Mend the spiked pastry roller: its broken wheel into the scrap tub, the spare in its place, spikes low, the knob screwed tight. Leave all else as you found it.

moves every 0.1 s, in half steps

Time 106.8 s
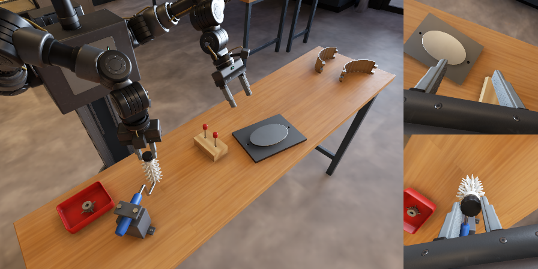C546 R452650368500600500600500503031e389559378 L528640420542581460431500427075e515574505

R500500500500624500500
R500500500500622500500
R500500500500622500500
R500500500500622500500
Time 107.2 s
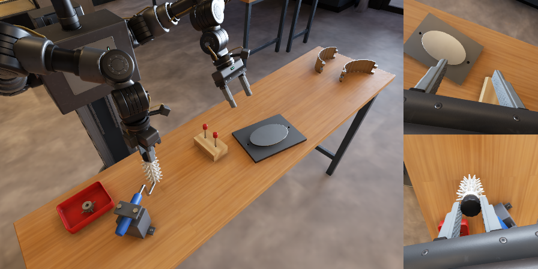C546 R452650368500600500569500428031e389564374 L528640420542581460431500427075e515574505

R500500500500622500500
R500500500500622500500
R500500500500622500500e500514488
R498500501500622500500e498502497
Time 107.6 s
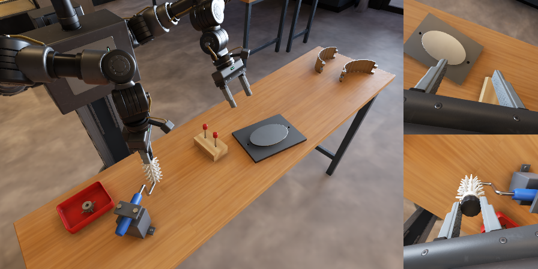C546 R452650368500600500493500400031e390569371 L528640420542581460431500427075e515574505

R498500501500622500500e499500498
R498500501500622500500e499502498
R498500501500622500500e500500500
R498500501500622500500e502502499
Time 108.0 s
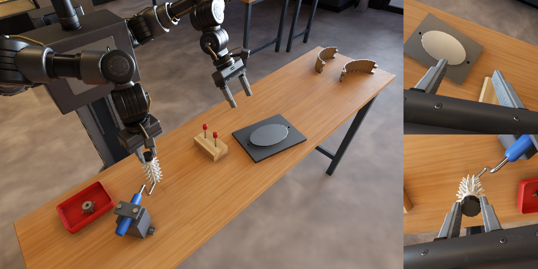C546 R452650368500600500422500438031e389569370 L528640420542581460431500427075e515574505

R498500501500622500500e500498500
R498500501500622500500e501498502
R499500503500622500500e503502501
R501500502500624500500e503502501
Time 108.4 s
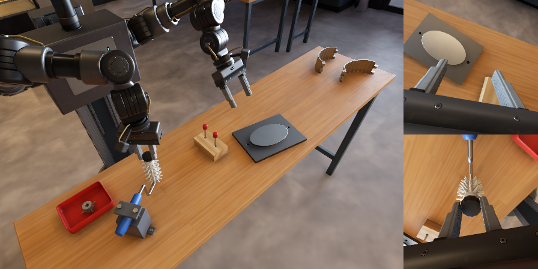C546 R452650368500600500401500515031e389569370 L528640420542581460431500427075e515574505

R501500502500624500500e504500502
R501500502500624500500e503502501
R501500502500622500500e503502501
R501500502501622502500e501500502
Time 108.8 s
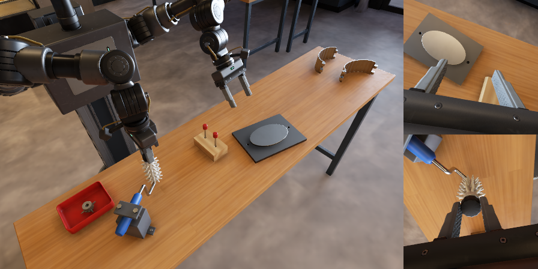C546 R451650368500600500445500584031e389569370 L528640420542581460431500427075e515574505

R501500502500622500500e503500501
R501500502500622500500e501500502
R500500500500624500500e501498502
R500500500500624500500e500502500
